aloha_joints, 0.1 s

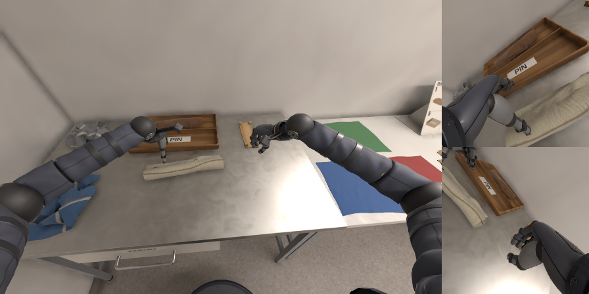R joints 51 50 -55 105 52 -60 24, 584 -200 993, 8 3 -100, 91 41 8, 20, tips 15 29 124, 21 64 126, 4 65 125, -13 65 122, -27 67 109. L joints 64 35 -71 86 41 -71 56, 645 180 950, -6 -1 -100, -99 -9 6, 96, tips 15 11 123, 20 -102 125, 4 -103 125, -12 -103 122, -28 -99 105. Torso joints 769. Base. Head -6 46. Camera 130 -8 1481, 69 -7 -72, -10 -100 0
[1.115, 0.613, -1.242, 1.493, 0.721, -1.241, 0.982, 1.00, 0.015, 0.011, 0.123, 0.020, -0.102, 0.125, 0.004, -0.103, 0.125, -0.012, -0.103, 0.122, -0.028, -0.099, 0.105, 0.892, 0.879, -0.957, 1.833, 0.904, -1.050, 0.422, 0.21, 0.015, 0.029, 0.124, 0.021, 0.064, 0.126, 0.004, 0.065, 0.125, -0.013, 0.065, 0.122, -0.027, 0.067, 0.109, 0.769, 0.000, 0.000, 0.000, -0.099, 0.801]

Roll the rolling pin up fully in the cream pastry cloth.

[1.115, 0.613, -1.242, 1.493, 0.720, -1.241, 0.982, 1.00, 0.015, 0.009, 0.124, 0.021, -0.102, 0.125, 0.004, -0.099, 0.125, -0.012, -0.102, 0.121, -0.028, -0.097, 0.106, 0.892, 0.879, -0.957, 1.833, 0.904, -1.050, 0.422, 0.21, 0.015, 0.029, 0.124, 0.021, 0.065, 0.125, 0.004, 0.065, 0.125, -0.013, 0.065, 0.122, -0.028, 0.067, 0.109, 0.769, 0.000, 0.000, 0.000, -0.100, 0.803]
